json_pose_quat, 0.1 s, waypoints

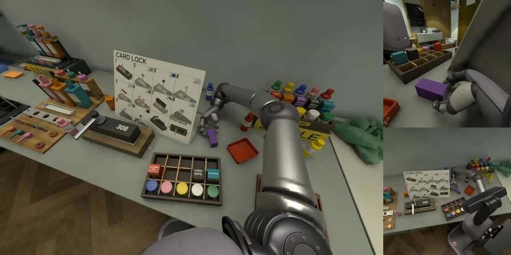R 445 -174 26, -77 1 -64, 2 100 -1, 40, tips 13 13 105, 20 65 105, 5 66 105, -8 34 55. Base. Head -13 52. Camera 125 -18 495, 60 -13 -79, -22 -98 0
{"arm": {"position": [0.445, -0.174, 0.026], "rotation": [0.422, -0.010, -0.906, -0.002], "gripper": 0.040, "thumb": [0.013, 0.013, 0.105], "index": [0.020, 0.065, 0.105], "middle": [0.005, 0.066, 0.105], "ring": [-0.008, 0.034, 0.055]}, "base": [0.000, 0.000, 0.000], "head": [-0.220, 0.901]}

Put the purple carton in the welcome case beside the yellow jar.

{"arm": {"position": [0.445, -0.175, 0.023], "rotation": [0.420, -0.012, -0.907, -0.003], "gripper": 0.041, "thumb": [0.013, 0.012, 0.105], "middle": [0.005, 0.065, 0.105], "ring": [-0.008, 0.034, 0.054]}, "head": [-0.217, 0.900]}
